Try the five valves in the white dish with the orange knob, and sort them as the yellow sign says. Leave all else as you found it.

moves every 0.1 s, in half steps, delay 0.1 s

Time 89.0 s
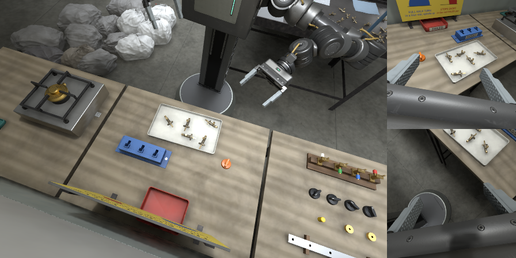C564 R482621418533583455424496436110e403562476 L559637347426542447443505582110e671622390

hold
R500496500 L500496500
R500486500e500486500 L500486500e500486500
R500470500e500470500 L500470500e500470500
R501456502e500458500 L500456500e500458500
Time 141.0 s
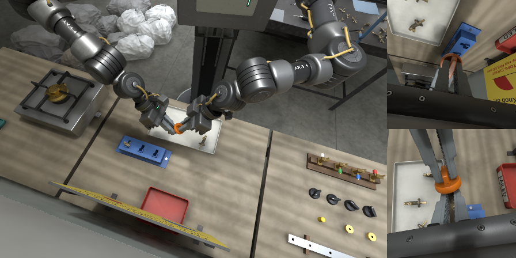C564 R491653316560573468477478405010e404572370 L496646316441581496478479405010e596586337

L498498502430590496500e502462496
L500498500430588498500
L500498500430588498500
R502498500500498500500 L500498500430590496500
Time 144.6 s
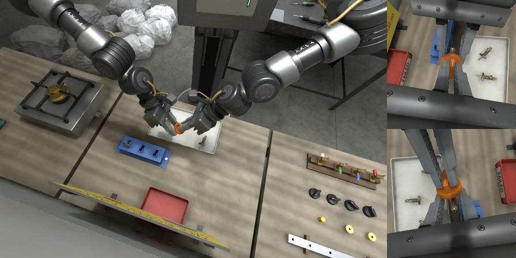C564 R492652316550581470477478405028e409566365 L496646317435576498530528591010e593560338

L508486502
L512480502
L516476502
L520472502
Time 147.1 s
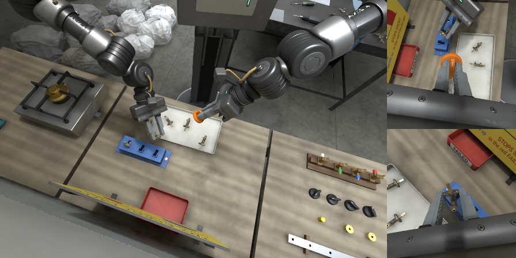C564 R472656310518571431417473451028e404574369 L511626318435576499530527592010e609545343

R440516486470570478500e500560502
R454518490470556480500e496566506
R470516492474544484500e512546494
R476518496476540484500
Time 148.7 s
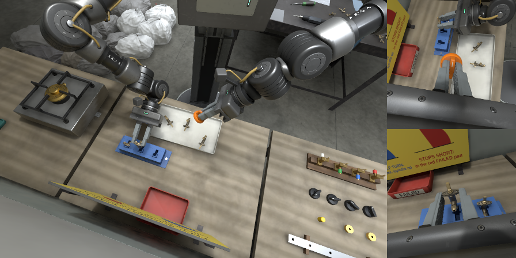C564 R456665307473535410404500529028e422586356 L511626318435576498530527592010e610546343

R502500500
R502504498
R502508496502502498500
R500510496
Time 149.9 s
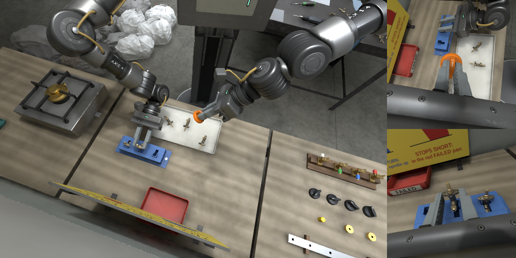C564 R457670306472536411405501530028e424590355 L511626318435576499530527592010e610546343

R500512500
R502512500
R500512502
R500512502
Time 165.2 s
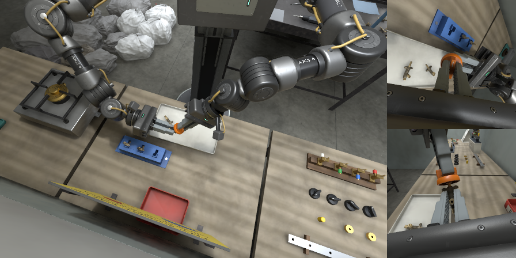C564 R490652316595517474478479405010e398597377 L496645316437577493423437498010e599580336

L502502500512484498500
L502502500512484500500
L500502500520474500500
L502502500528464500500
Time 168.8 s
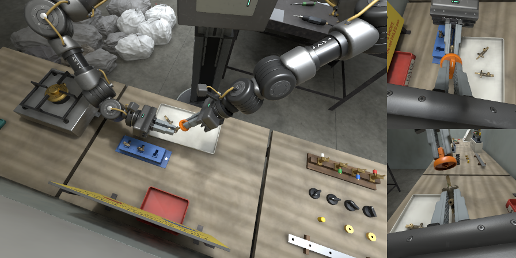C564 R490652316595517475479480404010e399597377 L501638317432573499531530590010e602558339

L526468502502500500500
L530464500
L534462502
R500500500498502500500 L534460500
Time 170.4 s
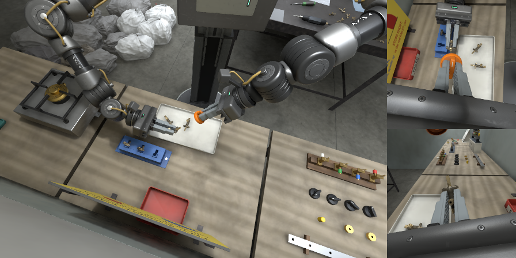C564 R490652316595517474478479405010e398597377 L512625317432573500531529591010e613549342

hold
R508512452516516512500
R517526404532534524500
R521532378538544528500
R517534378536548528500
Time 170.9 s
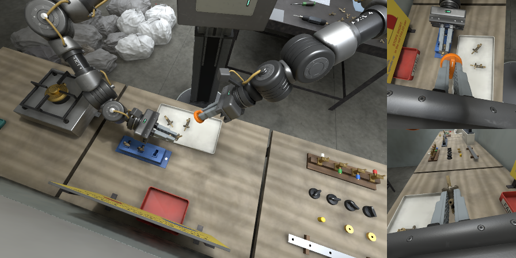C564 R492656304588531465466490407010e404595370 L512625318432573500531529591010e613549342

R513532380534550528500e570468434 L502500500
R509532384532552526500e582468432
R503532390530554524500
R497536398528556524500
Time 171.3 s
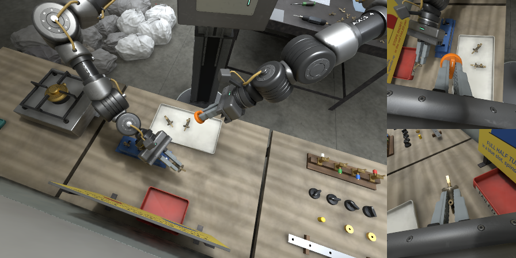C564 R495663279565555448437502423010e420590357 L512625317432573500531529591010e613548342

R489536408524556522500
R484536418520554520500
R482536434514542514500
R484534452508528510500
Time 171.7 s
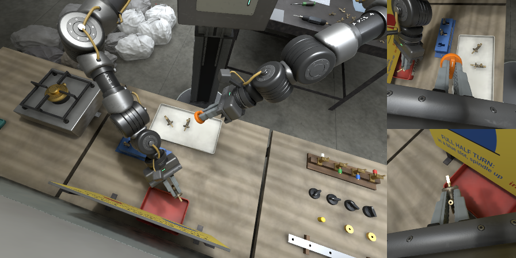C564 R493670261535572440413502451010e439591348 L512625317432573500531529591010e613548342

R490524474504514506500
R496508490500506502500
hold
hold
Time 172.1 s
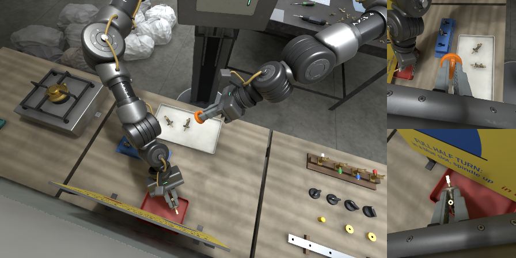C564 R492674256527574439409500460010e445593347 L512625317432573500531529591010e613548342

hold
hold
hold
R500498502
hold
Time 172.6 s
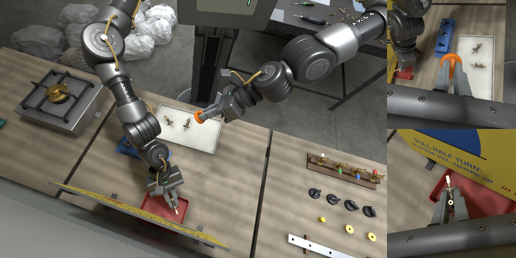C564 R492674256527574439409500459010e444593347 L512625317432573500531529591010e613548342

hold
hold
R496520490
R494540482
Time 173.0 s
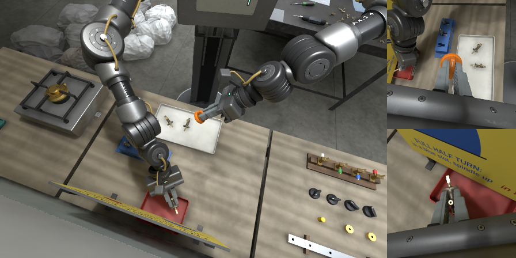C564 R491675256527574439409500459010e445594347 L512625317432573500531529591010e613548342

R494554484
R496550490
R498536498
R500516500500502502511
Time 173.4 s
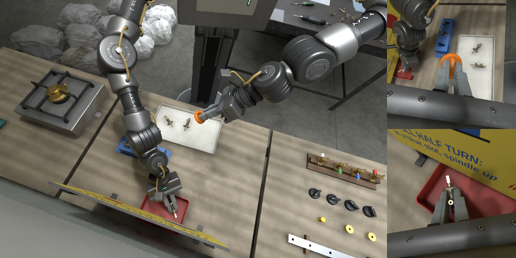C564 R491685253527574439409500459010e451602347 L512626317432573500531529591010e613548342

R500504500
R502500502500500500500
hold
R500500500
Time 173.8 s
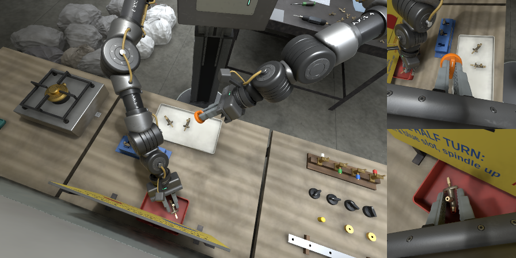C564 R491686254527574439408500460021e452603347 L512625317432573500531529591010e613548342

hold
hold
hold
R504462514 L512490502502496502500
R510426532 L522482502504494502500
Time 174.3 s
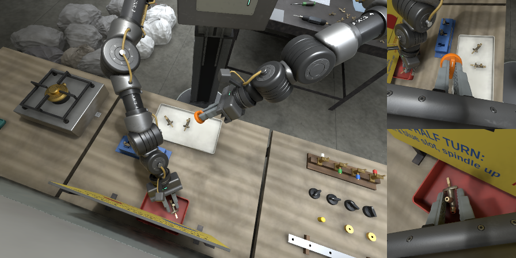C564 R491686254527574439408500460021e450601347 L512625317432573500531529591010e614548342

R516408558502504496500 L518482502
R524420582506508488505e424428514
R525444604514516474500
R523472620522522464500
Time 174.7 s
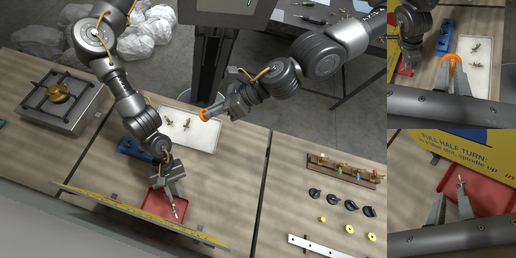C564 R495669267528574439407506464026e434587350 L515623318431573499528527592010e617547343

R523488628526526462500
R521494632528528466500
R521496632528530476500e462500522
R521498632526530486500e484490508 L502500502
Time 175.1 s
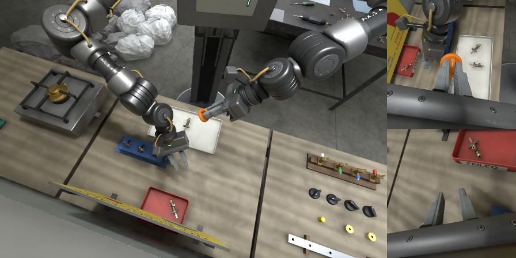C564 R499666293536576447407534485026e421588356 L515623317431573499528527592010e617547343

R519502632524530500500e518480488
R515508630520532512500e558472464
R511518620516532526500e618462441
R505530606510532536500e674468431
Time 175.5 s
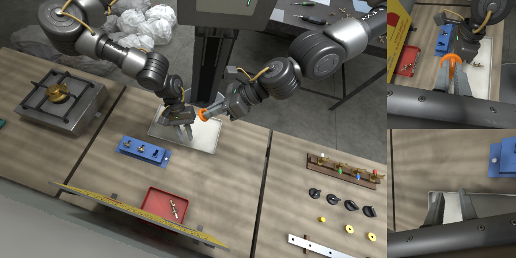C564 R502667320523584452406532511026e432583350 L515623318431573499528527592010e617547343

R501534592506532542500e714478441
R502534582502530544500e740478465
R498524562498526538500e716476489
R496510534496514524500e630486503
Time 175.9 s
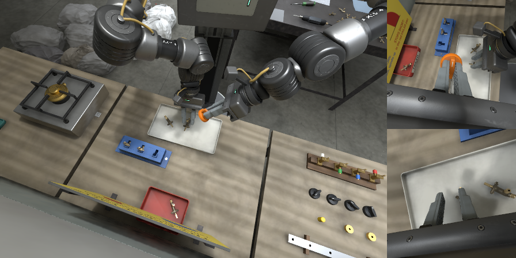C564 R503674338490588454405506531026e475578342 L515623317431573499528527592010e617547343

Re548494504
hold
hold
hold
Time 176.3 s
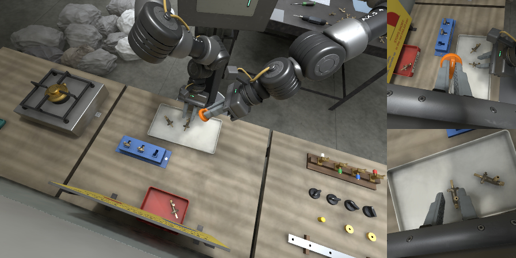C564 R502675341482586453406500535026e481577343 L515623318431573499528527592010e617548344

hold
L504500502
R502500500 L502500500
hold
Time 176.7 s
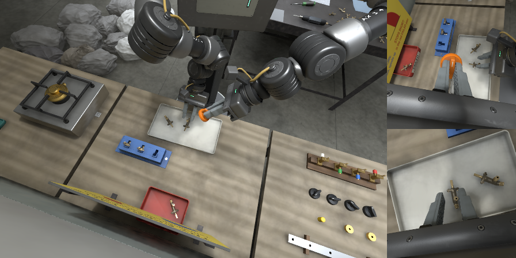C564 R503675341482586453406500535026e481577343 L516623318431573499528527592010e617548344

hold
L502498500
hold
R500502502
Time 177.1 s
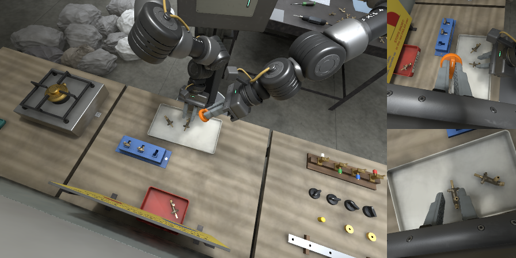C564 R503675341482586453406500535026e481577343 L516623317431573499528527592010e617548344

R500522502500502500500e508508500 Le500500498
R498544500e516516502 Le502500498
R498554500e520520502 Le500502498
R500550500500500498500e520518502
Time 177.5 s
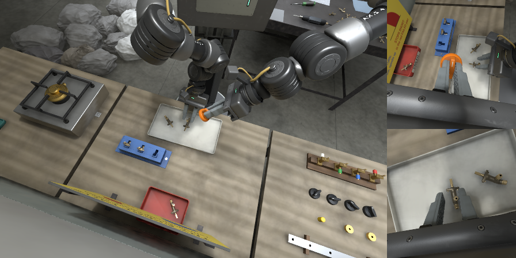C564 R503681341482586453407500536026e484580343 L516623318431573499528527592010e617548343

R500534500e514512504
R500518500e506508502
hold
R500502502
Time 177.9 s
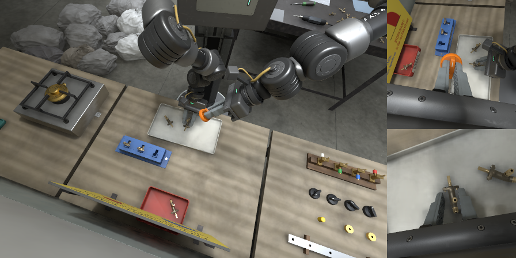C564 R503687341482587453407500536026e486582344 L516623318431573499528527592010e617548343

R500500500500500500474
R500500500
hold
hold
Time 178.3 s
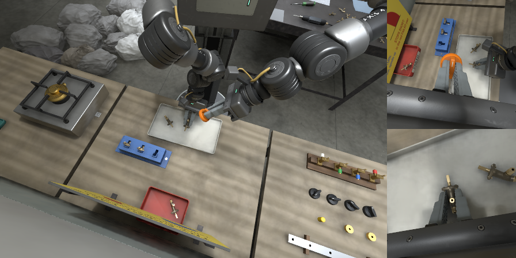C564 R503687341482587453407500536010e486582344 L516623318431573499528527592010e617548343

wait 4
R498500500
R496500500
hold
hold
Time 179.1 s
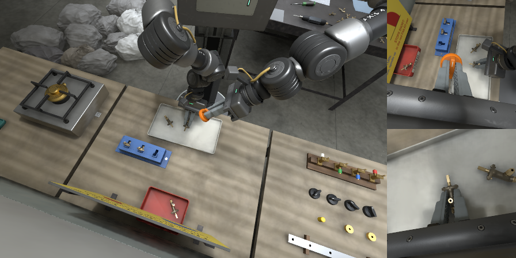C564 R502687341482587453407500536010e486582344 L516623318431573499528527592010e617548343

hold
R502470498500488496500
R502442494500472492500
R502434490498454488500
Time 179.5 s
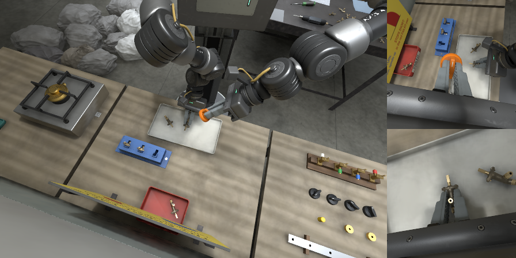C564 R503681340489587452404503527010e481577343 L516623317431573499528527592010e617548343

R504444490494442484500e342482499 L498500502
R502452488490442482500e304512513
R500460486488448482500e294530535
R500464486488450484500
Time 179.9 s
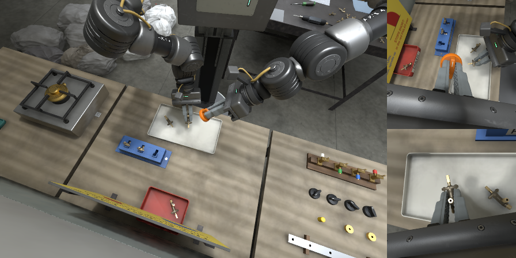C564 R503671338518584449402514489010e447576345 L515623318431573499528527592010e617548343

R498470484486452486500
R496474480482456486500
R492476476480458486500
R488474472476452484500
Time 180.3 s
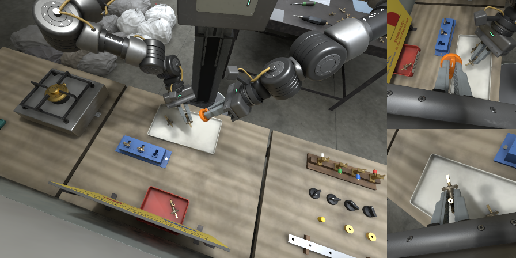C564 R502666334541576449412519457010e413588361 L516623318431573499528527592010e617548343

R486472464470444480500e399544599
R482468460462440476500e419532590 L496510498500500502500
R480464458454440474500e444522570 L484532496502502504500
R478464458450444474500e466524550 L474552494502502506500
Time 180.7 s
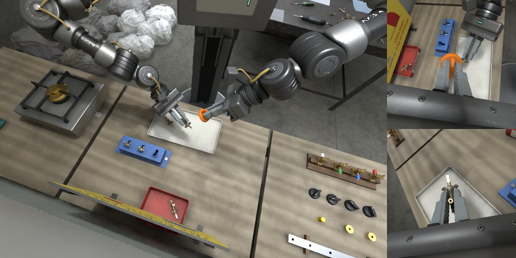C564 R499659327570555456439514422010e397594379 L514626317431572500528527592010e616550342

R478464458446448472500e482522530 L470558494502502508500
R476464460444450472500e498528512 L472558492502502508500
R476464462442454470500e512534496 L472558494502502508500
R480470472452464474500 L476546496502502508500
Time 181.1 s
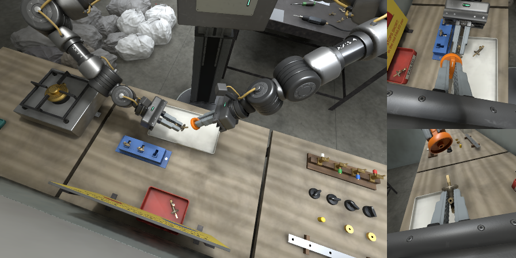C564 R494651318592524469471488405010e396599382 L508638316427568502528527592010e611562339

R490484488472482484500 L488526498
hold
hold
hold
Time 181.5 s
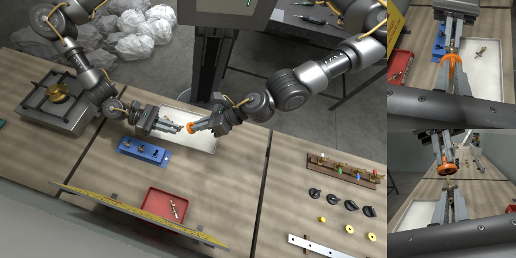C564 R493649316596514474478478405010e397602381 L506641315425566503528527592010e610566338

hold
hold
R500500498 L498500500
R502500498 L496498500
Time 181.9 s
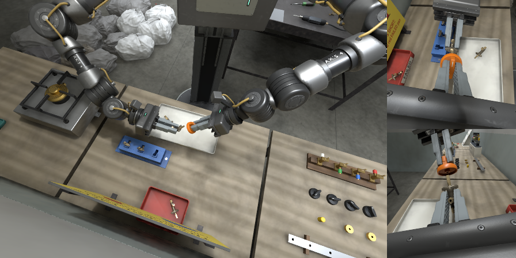C564 R493650316596514474478478405010e397602381 L506641315425567503528527592010e610566338

hold
hold
hold
L498500500500500502500
L494500500502502510500
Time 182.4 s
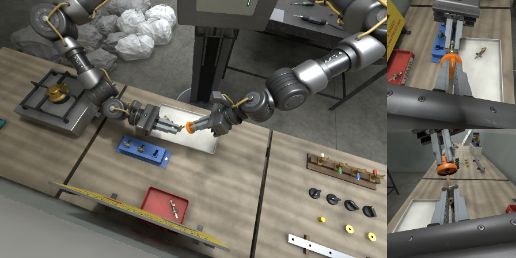C564 R493650316596514474478478405010e397602381 L506641315425566503528527592010e610566338

L490500502504504516500
L488500502504504520500
L486498502504506522500
L486500504504506518500
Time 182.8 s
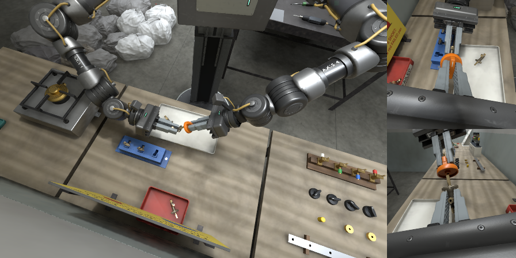C564 R493650316596514474478478405010e397602381 L503641316417556507527528592010e613573337

L490502502502502510500
L492504502
L494500500500500502500
L494498500
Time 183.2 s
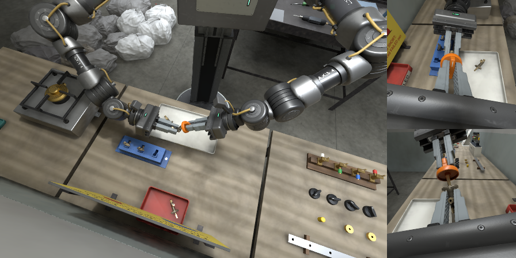C564 R493650316596514474478478405010e397602381 L502641316415552509527529592010e613577337

L494498504
L496500508
L494498506500498496500
L492496502498498492500
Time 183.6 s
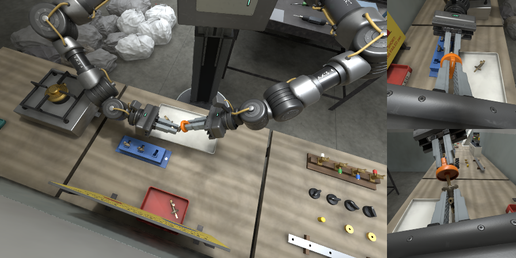C564 R493650316596514474478478405010e397602381 L501641316415552508527529592010e612576337

L490496502496498484500e472458500
L490498504494496478500
L490500504494494472500
L492502502492492472500
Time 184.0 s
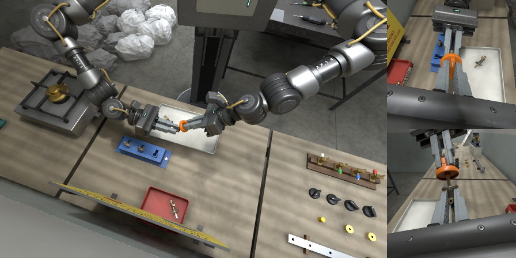C564 R493650316596514474477479405010e397603381 L500641317424565504528528592010e606567337

L496504502494494478500
L498508500
L498510498500500496500
L496512498
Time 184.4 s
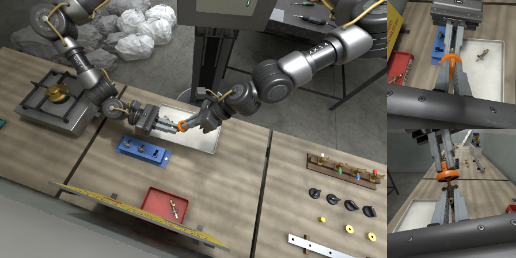C564 R493650316596514474478479405010e397603381 L499642317431572500529527592010e600562338

L494512498
L492510500
L492510500
L490512500
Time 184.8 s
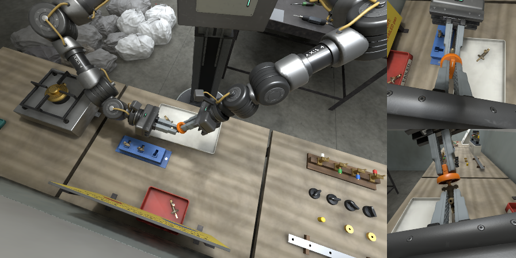C564 R492651316595516474477479405010e397602381 L498643316431573500529527592010e599563338

L490514500
L488516500
L486518500
L486520502
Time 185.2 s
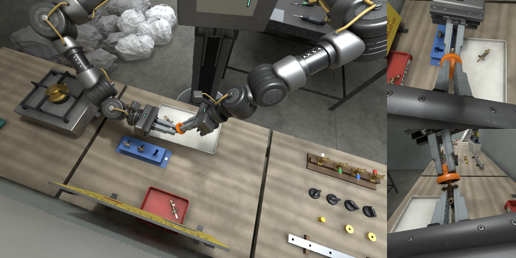C564 R492652316595517473477479405010e397602381 L497644316431572501529527592010e598564338

L484522502
R516482502498496494500 L484522500
R500500500500500500500 L500500500500500500500
L504498502
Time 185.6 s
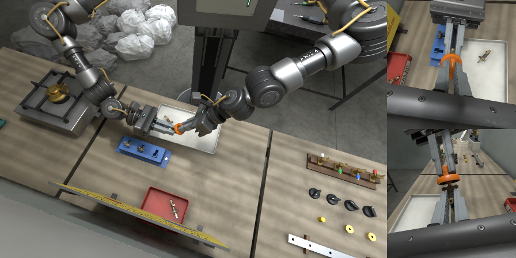C564 R491652316595518473477479405010e396602381 L496645316431572501529527592010e597565337

R502500500
hold
hold
hold
L500500500526466500500
